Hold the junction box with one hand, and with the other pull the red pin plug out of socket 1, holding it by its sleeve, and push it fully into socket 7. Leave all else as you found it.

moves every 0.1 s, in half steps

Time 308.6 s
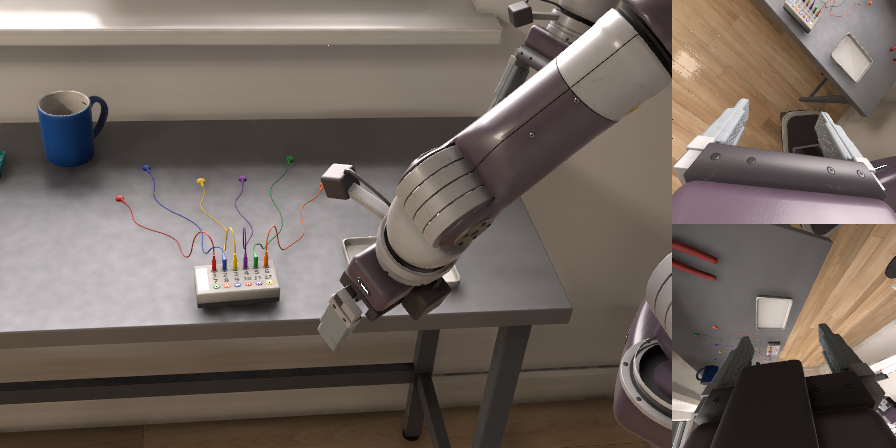C537 R565663522468591474551493414094e628566507 L511656427483590541577486563094e576563414

R502498500 L502498500
R497500497503492503500 L490498506502500502500
R485500493509482506500 L473500519503500507497
R472504490519468508500 L452502533504500511500
R460506485526456512497 L433502545507500516496
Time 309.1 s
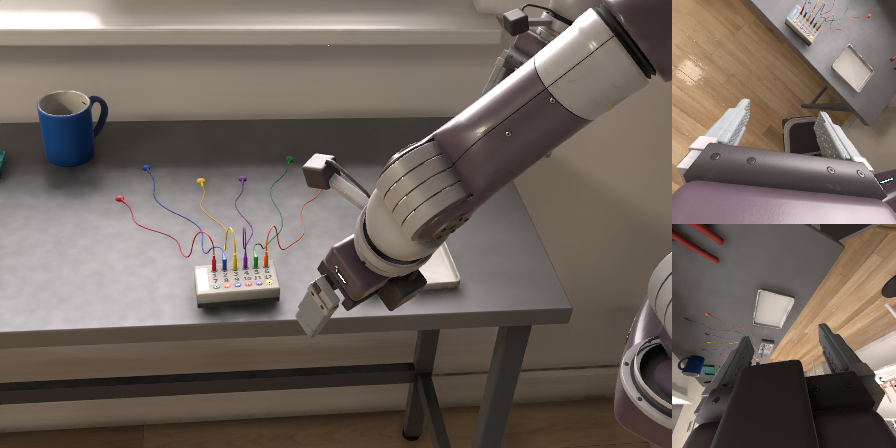C537 R561664520468592477566504425091e626566507 L504657432478588543578489562087e572564414

R453508482528448512500 L425502555508498518500
R453508482530446511500 L422502559508496518496
R452510484532446511500 L423502561506496520500
R453512482532448511497 L423502561506494520496
R453514480534448511500 L425504562506492518500
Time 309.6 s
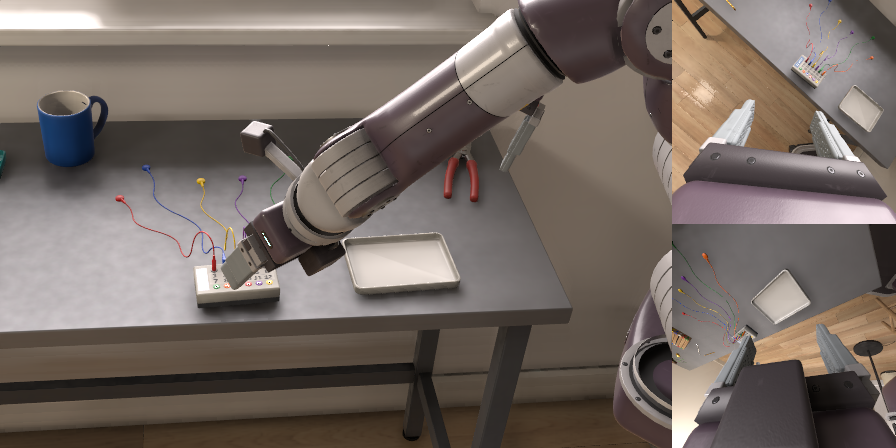C537 R547668515468594489592528471088e617569504 L483659449464581546576497565079e560568418

R453514480534448511500 L427506564506490518495
R453514482534448511500 L429508564506488518500
R453516482534448513497 L431508565504486517496
R451518479534448513500 L433510565502482517500
R451520479534448515500 L435514566503478515496
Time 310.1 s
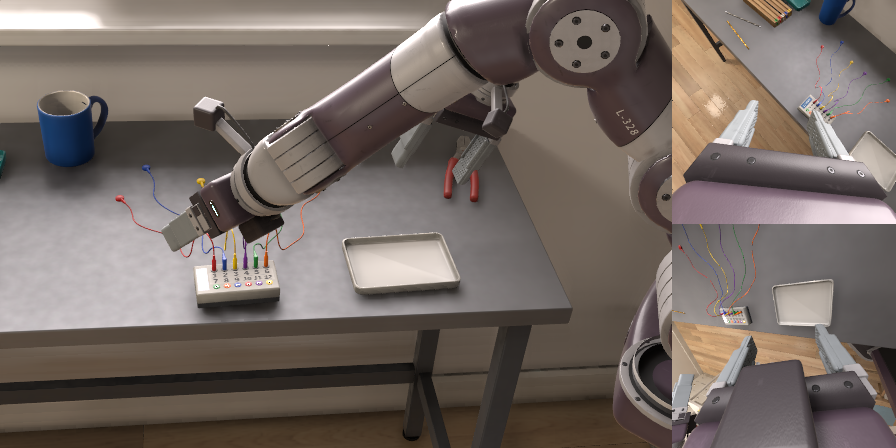C537 R533673510460592501588538528085e609573500 L463663466447573543567505574066e548576427

R451522481533448517500 L437520566501474513500
R451524481533448517496 L441526565500470510495
R449524479533450517500 L450528559501468506500
R449526479533450517500 L460532553500464502497
R451526479531450519500 L470532543498462500500
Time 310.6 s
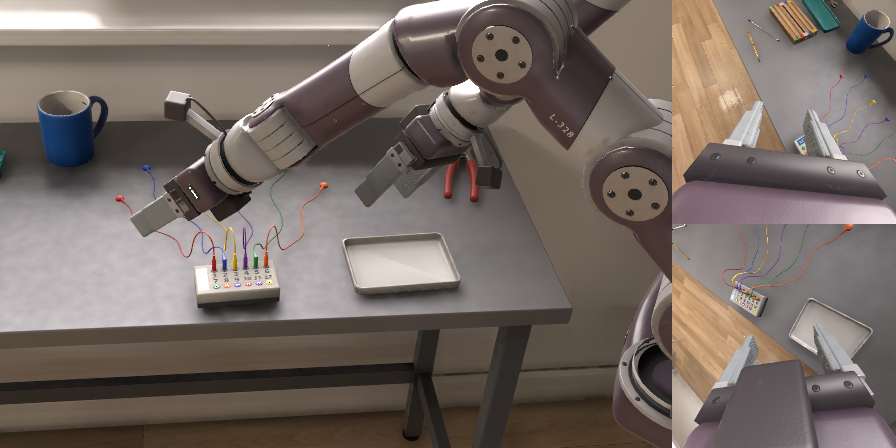C537 R519680505445584506557532576081e599580497 L450672482434571525543507590058e539587441

R455526482531454519500 L483534533497464495500
R455528482533456519500 L496534526498464489500
R455530482535456520500 L508538520499460484500
R453534482535454518500 L519542516500458480500
R449536481530448515500 L532542515503458476500
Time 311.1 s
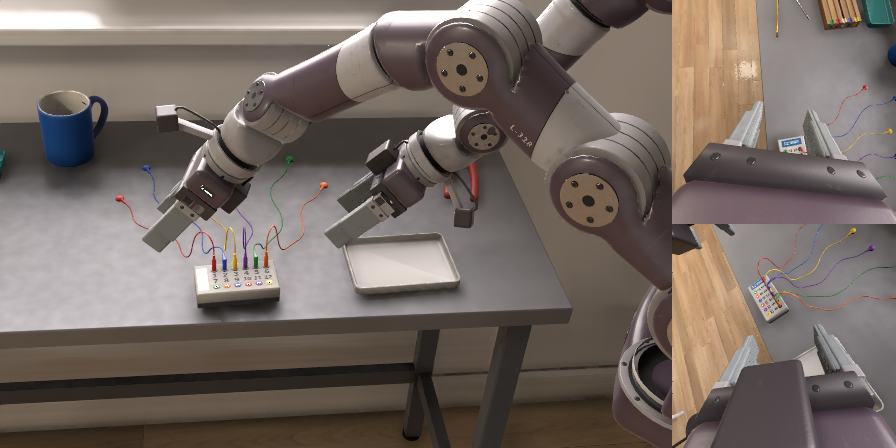C537 R505689500431573502514510598081e589591496 L451684488441581501508505600058e535598454

R449536481521448509500 L538536512506460473500
R459534483515454499500 L539524510506468473500
R468532489512464492500 L535516508505474475500
R475526495507480495500 L528508504506480481500
R482522498502494498500 L520502504505486487500
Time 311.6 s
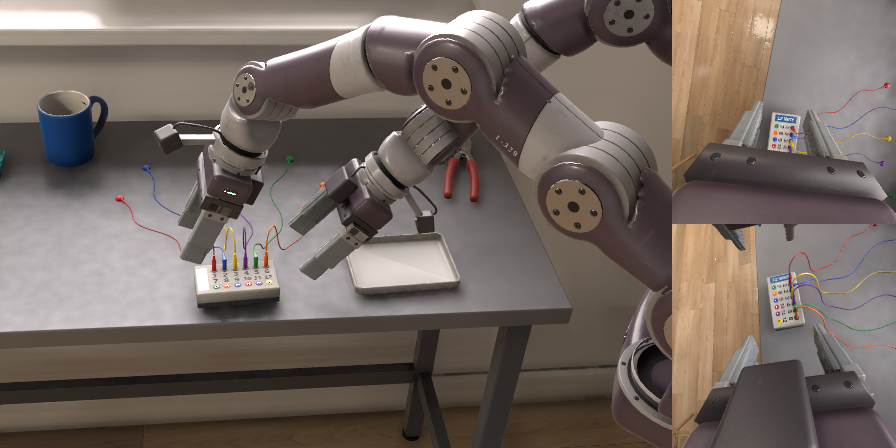C537 R494698496434574488482500598081e580603499 L459690490461592493483500598058e533605458

R492510500 L512498503
R500502500
hold
R502498500
hold
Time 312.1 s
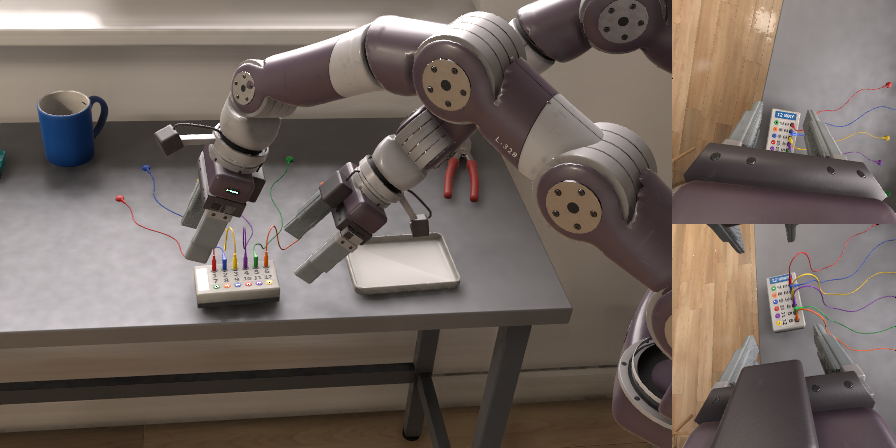C537 R493699496434574488482500598081e579605499 L460690490463593493481500598058e533605458

hold
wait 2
R506498501 L504496499
R508496500 L506494499
R506496499
hold
